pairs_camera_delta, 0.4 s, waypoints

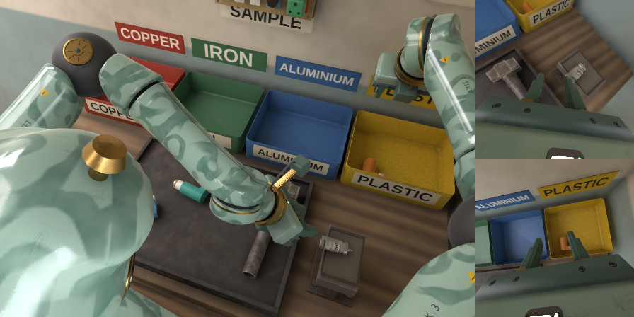R 318 -131 720, 15 18 97, 96 22 -19, 49. L 126 116 667, 60 32 73, 35 72 -60, 40. Base. Camera 711, 0 -65 -76

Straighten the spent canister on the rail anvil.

R: position x=+0 y=+0 z=+0 | L: position x=+23 y=+4 z=-28 rotation rx=-1.2 ry=+12.8 rz=+21.3 grip=+3 | base forward=+0 left=+0 turn_left=+0.0
